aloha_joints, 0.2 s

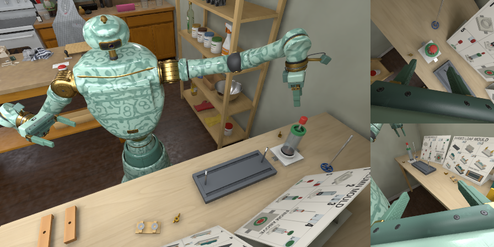R joints 7 43 32 143 -97 88 -55, 350 -213 260, 39 88 -27, 92 -38 11, 110. L joints 128 80 -83 67 -163 136 -21, 419 691 321, 22 26 -94, 78 -63 1, 69. Torso joints 296. Base. Camera 944 163 770, -72 12 -68, 19 98 -3
[2.226, 1.391, -1.445, 1.168, -2.852, 2.381, -0.364, 0.63, 0.127, 0.748, 0.555, 2.497, -1.688, 1.544, -0.952, 1.00, 0.296, 0.000, 0.000, 0.000]

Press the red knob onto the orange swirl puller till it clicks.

done
